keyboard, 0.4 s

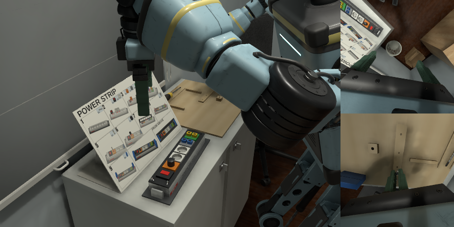R 180 691 1451, 0 100 1, -98 0 18, 8. L -56 294 574, 0 100 0, 1 0 -100, 110. Base. Camera 753, -1 51 86, 100 2 0

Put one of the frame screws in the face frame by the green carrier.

R> a19 r43 s58 q3 x8
